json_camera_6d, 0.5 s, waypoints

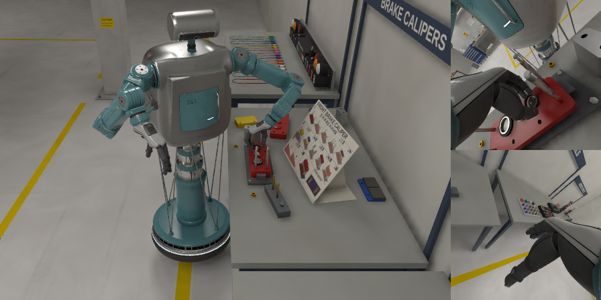R -222 39 1362, -1 85 53, 65 41 -64, 96, tips 15 -12 123, 21 106 124, 4 106 125. L 145 -22 1927, 2 85 52, 100 -2 -1, 32, tips 16 -22 125, 24 -69 126, 6 -69 125. Base. Camera 1074, 1 -85 -53
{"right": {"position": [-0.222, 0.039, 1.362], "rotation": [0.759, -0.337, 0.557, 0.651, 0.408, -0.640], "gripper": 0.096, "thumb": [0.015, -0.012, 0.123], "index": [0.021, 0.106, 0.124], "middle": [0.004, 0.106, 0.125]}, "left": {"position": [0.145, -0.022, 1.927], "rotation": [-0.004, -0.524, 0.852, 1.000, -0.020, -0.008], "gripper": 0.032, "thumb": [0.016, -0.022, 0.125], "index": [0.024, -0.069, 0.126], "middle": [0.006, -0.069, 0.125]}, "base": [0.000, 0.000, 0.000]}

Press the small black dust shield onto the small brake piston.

{"right": {"position": [-0.222, 0.038, 1.363], "rotation": [0.759, -0.337, 0.557, 0.651, 0.408, -0.640], "gripper": 0.096, "thumb": [0.015, -0.012, 0.123], "index": [0.021, 0.106, 0.124], "middle": [0.004, 0.106, 0.125]}, "left": {"position": [0.145, -0.018, 1.929], "rotation": [-0.004, -0.524, 0.852, 1.000, -0.021, -0.008], "gripper": 0.018, "thumb": [0.015, -0.026, 0.124], "index": [0.024, -0.067, 0.126], "middle": [0.006, -0.067, 0.125]}, "base": [0.000, 0.000, 0.000]}
